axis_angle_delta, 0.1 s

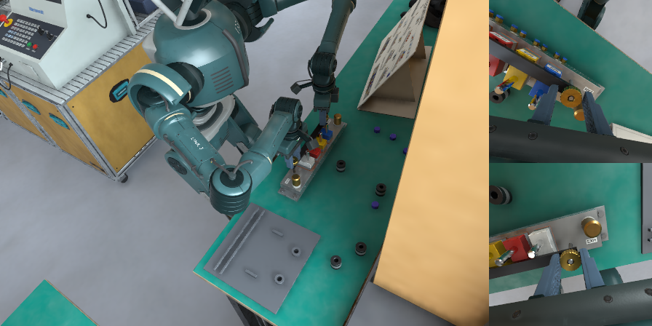R 318 -60 90, 0 0 -100, -11 -99 0, 29. L 334 143 91, 0 0 -100, -26 97 0, 38. Base. Camera 670 -676 961, -43 48 -76, 86 49 -17

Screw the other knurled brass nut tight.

right position: 0.0 0.0 0.0; rotation: 0.01 -0.01 -1.00 31.6; gripper: 1.9
left position: 0.0 0.1 0.0; rotation: 0.00 -0.01 1.00 31.5
base: 0.0 0.0 0.0
